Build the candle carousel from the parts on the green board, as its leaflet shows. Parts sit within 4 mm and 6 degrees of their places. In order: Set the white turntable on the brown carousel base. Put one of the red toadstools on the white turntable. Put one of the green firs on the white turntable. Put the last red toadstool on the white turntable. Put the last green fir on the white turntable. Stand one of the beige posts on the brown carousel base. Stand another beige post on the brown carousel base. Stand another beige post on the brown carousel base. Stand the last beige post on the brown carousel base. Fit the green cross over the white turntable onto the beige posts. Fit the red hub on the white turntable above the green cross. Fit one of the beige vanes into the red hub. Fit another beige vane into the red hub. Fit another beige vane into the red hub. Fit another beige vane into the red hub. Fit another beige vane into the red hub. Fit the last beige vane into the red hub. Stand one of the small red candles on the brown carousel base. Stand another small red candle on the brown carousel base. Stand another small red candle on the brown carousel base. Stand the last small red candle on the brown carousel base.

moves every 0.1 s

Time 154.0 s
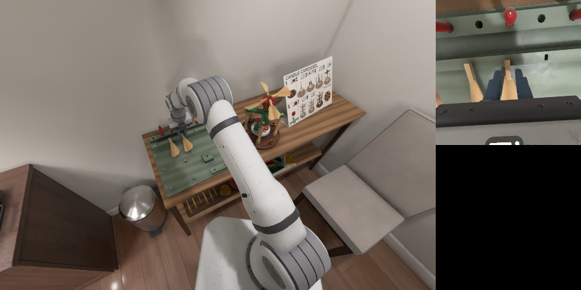C552 R453679405497600505589500546022e496568337

R500501500500500500500
hold
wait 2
R500504500
R500509500
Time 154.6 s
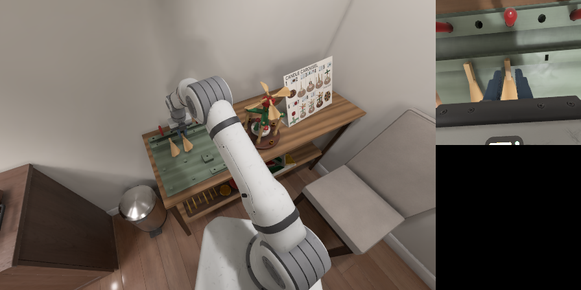C552 R453680405497600505589500546022e496569338

R500510501
R500508501500500500494
R500505500
R500504499
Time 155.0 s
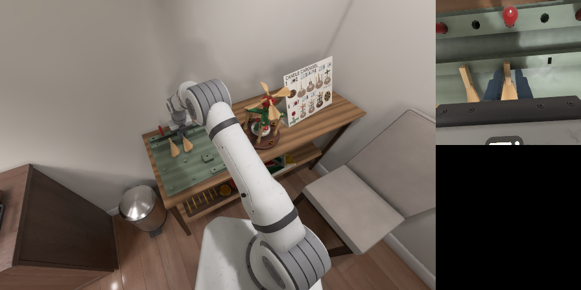C552 R453683405497600505589500546020e495571339

hold
hold
R500499500500500500484
hold
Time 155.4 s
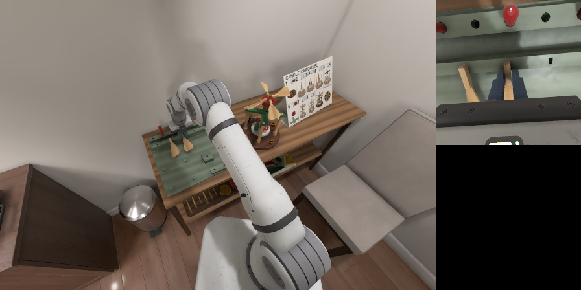C552 R453684405497600505589500546010e495571339

hold
R500500500
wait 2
R500491500
R500482500
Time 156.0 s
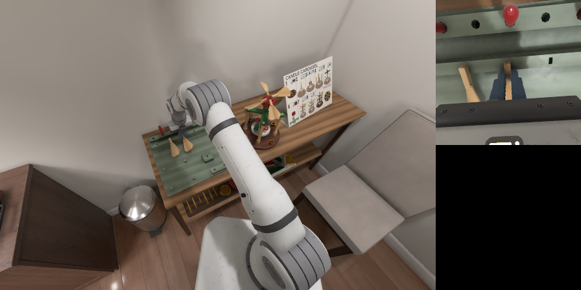C552 R453683405497600505589500546009e495571338

R500473500
R502471501500502500500
R512471503499510500500
R525472506498519500500
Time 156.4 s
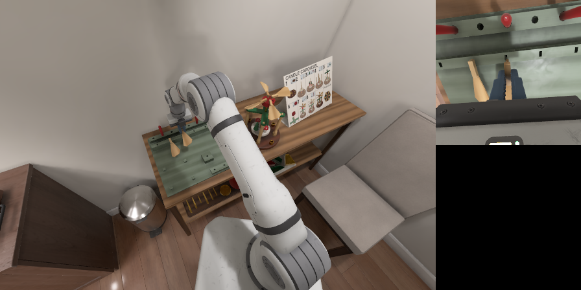C552 R455671406498600505591500541009e498564336

R538472509497529499500
R547472512496537499500
R553472513496540499500
R555471513497541500500
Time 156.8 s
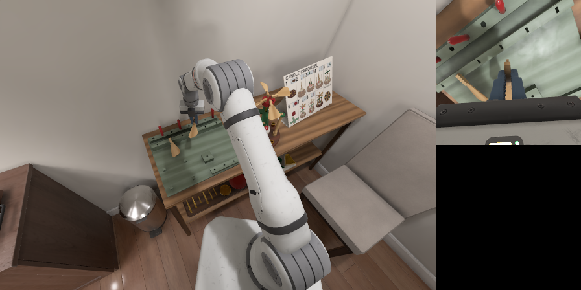C552 R473660410500600501600500493009e508557336

R555471513499541500500
R555471513499541499500
R555471512499541499500
R555471512500542499500
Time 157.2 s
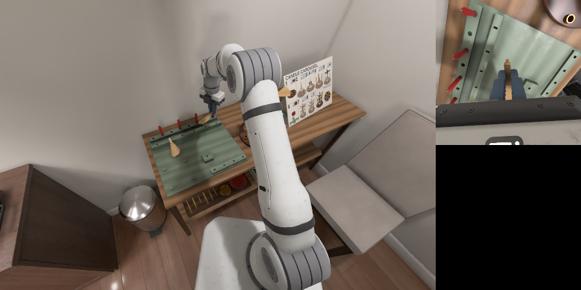C552 R497647416500600499578499437009e521550336

R555472511500542500500
R555472511499541500500
R554472511499541500500
R554472510499541500500
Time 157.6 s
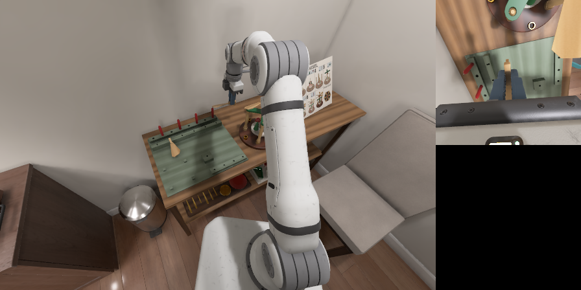C552 R520635421500600498528498404009e533547335

R556474508500541500500
R557477507500540499500
R552481504500535499500
R543486502501528499500
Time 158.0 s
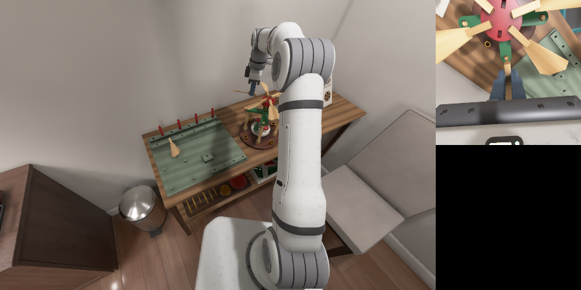C552 R543626424499600498471498404009e543545335

R531493501501520498500
R520498500500513499500
R510501500500507499500
R505502499
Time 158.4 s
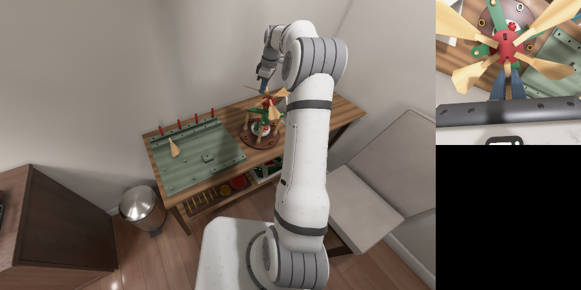C552 R553624424500600499451499413009e548545334

hold
R500501500500500500500
hold
hold
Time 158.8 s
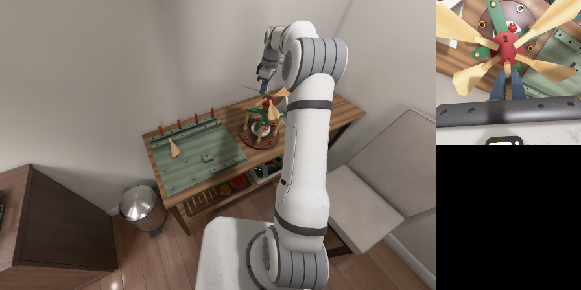C552 R553625424500600499451499413009e548545334

hold
R500501500
R500503500
R499504500
R499503500
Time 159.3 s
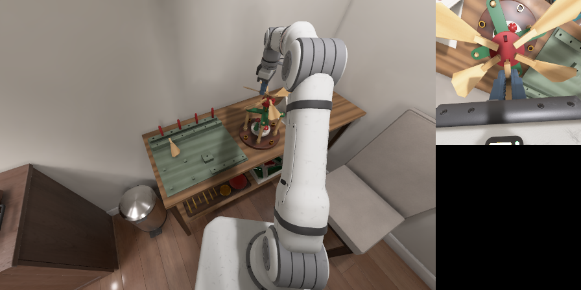C552 R553626424500600499451499413009e548545335

R500503499
R500504499
R500504500
R500505500
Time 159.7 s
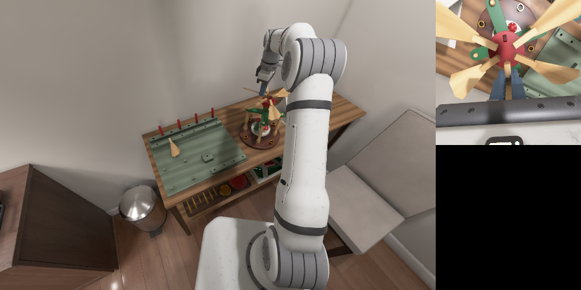C552 R553627424500600499451500413009e548546335

R500506500
R500506499
R500506500
R500505500
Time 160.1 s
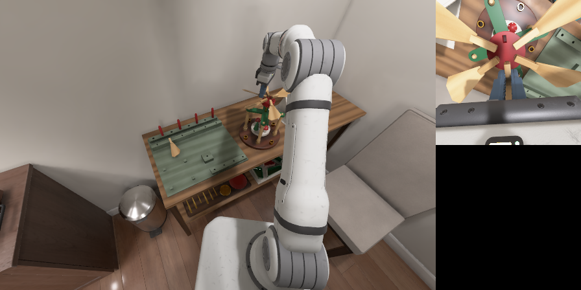C552 R553630424500600499451499413009e548546335

hold
hold
R500501500500501500510
R500501500500501500507
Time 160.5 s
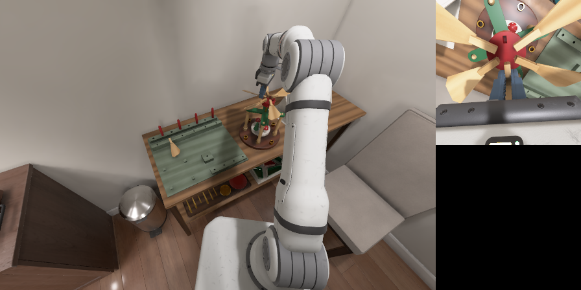C552 R553630424501600499450500413009e548547336

hold
hold
R500498500500499500506
R499492499
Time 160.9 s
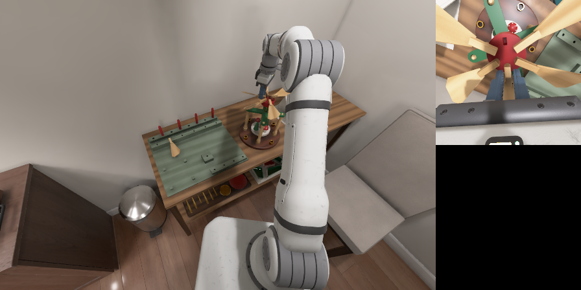C552 R553631424501600499450499413016e548547336

R495486499500497500500
R482483498500489500500
R467483497500480500500
R452488494500472500500
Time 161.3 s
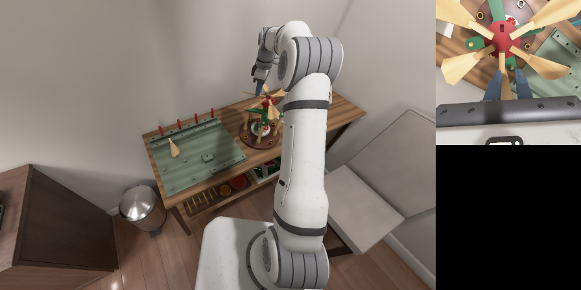C552 R545624423501600499464499407022e544544334

R444496492500467500500
R442507492499465500500
R443515492498465501500
R445523491497466501500
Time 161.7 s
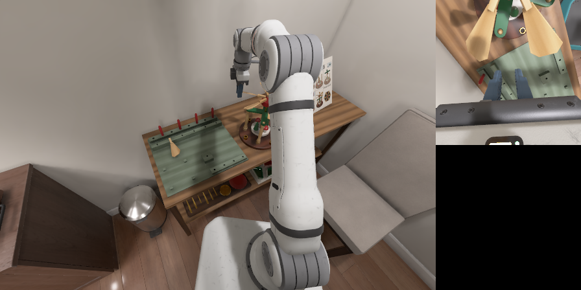C552 R522626420501600498513498401022e534544332

R447527490498467501500
R448529490499467500500
R449529489500468500500
R449530488500468501500
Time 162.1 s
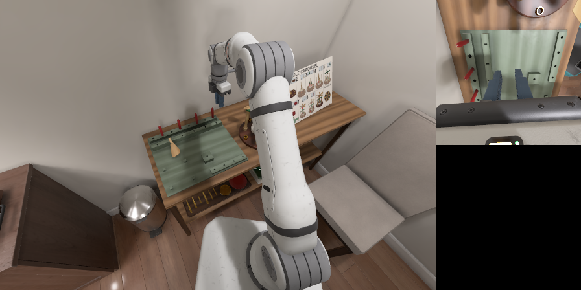C552 R502636416502600497553496415022e523548334

R449529487501467501500
R450529486502467501500
R450530485502468501500
R450530485501468501500
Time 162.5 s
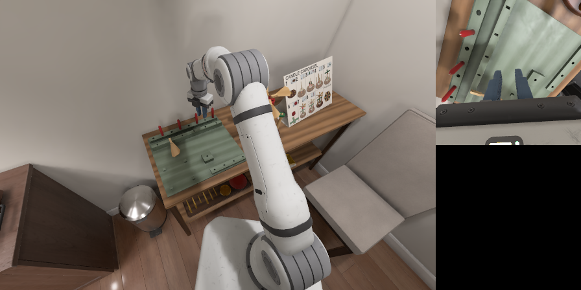C552 R478651410502600500589498455022e511552334

R450531485501468501500
R451530485502468501500
R451530484502467501500
R451530484502467501500
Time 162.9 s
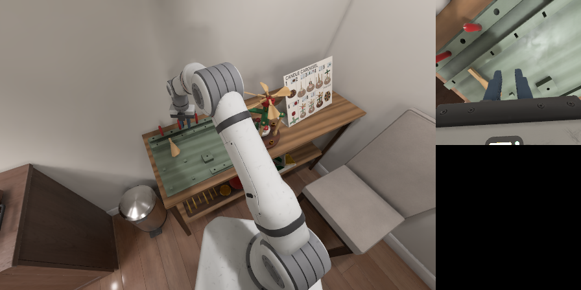C552 R457664403501600502600499501022e499559334

R453529485502469501500
R461526488502474501500
R470522490502479501500
R481517493502486501500
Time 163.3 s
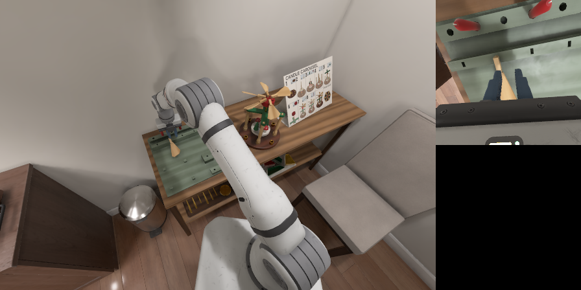C552 R441675398499600504592500539022e490568333

R488512496501492501500
R495507499
R498505500500499500500
hold
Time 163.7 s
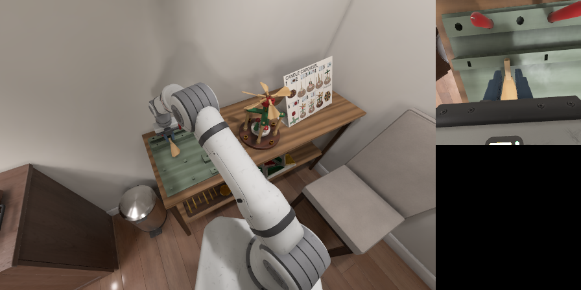C552 R437679397498600505589500546022e487570333

hold
hold
hold
R500504500
R500508500
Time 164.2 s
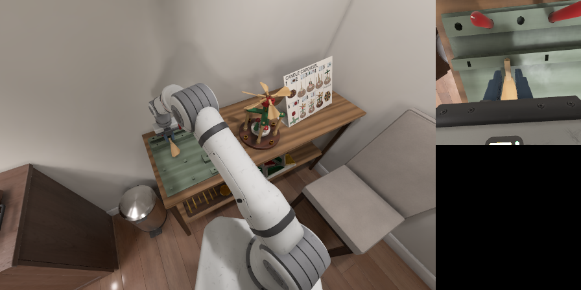C552 R437679397498600505589500546022e487571333

R500510500
R500508501500500500494
R500505500
R500503500
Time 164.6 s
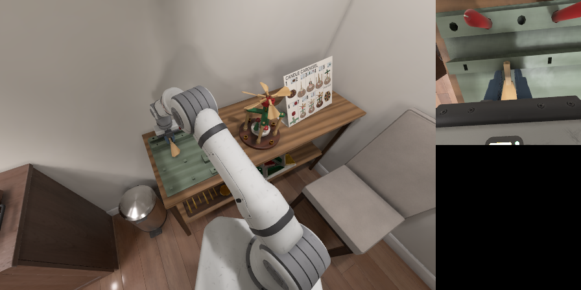C552 R437683397498600505589500546016e487573334

hold
R500501500500500500484
hold
hold
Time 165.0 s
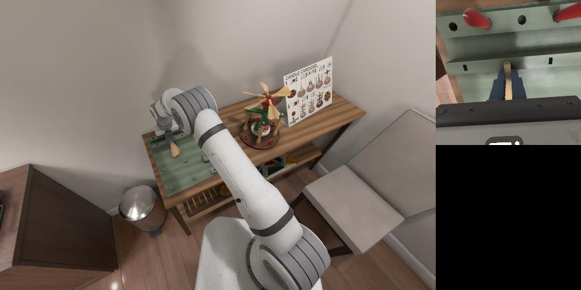C552 R437684397498600505589500546009e486573334

hold
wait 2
R500492500
R500483500
R500474500
